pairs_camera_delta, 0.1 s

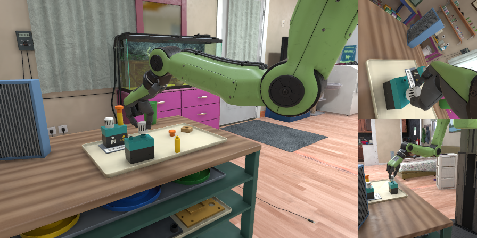R -110 16 681, 11 82 56, -93 -12 34, 13, tips 15 27 124, 17 64 126, 6 45 63, -10 43 55. Base. Camera 302, -1 -97 -26

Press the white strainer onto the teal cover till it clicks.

position x=+0 y=+0 z=+0 rotation rx=+0.2 ry=+0.0 rz=+0.2 grip=-13 thumb thumb_x=+5 thumb_y=+33 thumb_z=-13 index index_x=+4 index_y=-31 index_z=-15 middle middle_x=+0 middle_y=+0 middle_z=+0 ring ring_x=+0 ring_y=+0 ring_z=+0 | base forward=+0 left=+0 turn_left=+0.0
